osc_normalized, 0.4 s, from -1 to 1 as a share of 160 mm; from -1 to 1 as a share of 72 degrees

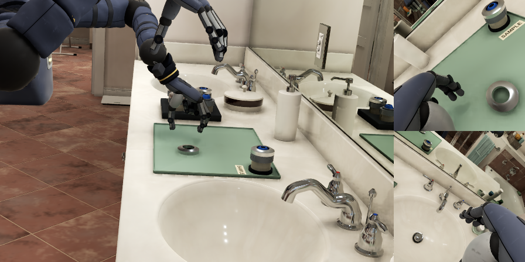R 391 -420 335, 0 0 -100, 98 -20 0, 96, tips 15 -12 123, 21 106 124, 4 106 125, -13 107 122, -28 104 102. L 491 28 55, 0 0 -100, -99 15 0, 60, tips 15 -9 124, 24 -84 125, 6 -84 125, -10 -40 66, -21 -39 60. Base. Camera 202 -1426 497, 21 93 -29, 98 -19 8

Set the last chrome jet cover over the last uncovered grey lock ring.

[0.000, 0.000, 0.000, 0.000, 0.000, 0.000, -1.00, 0.000, 0.000, 0.000, 0.000, 0.000, 0.000, 0.000, 0.000, 0.000, 0.000, 0.000, 0.000, 0.000, 0.000, 0.000, -0.028, -0.364, -0.094, -0.001, -0.001, -0.044, -0.25, 0.000, 0.000, 0.000, 0.000, 0.000, 0.000, 0.000, 0.000, 0.000, 0.000, 0.000, 0.000, 0.000, 0.000, 0.000, 0.000, 0.000, 0.000]
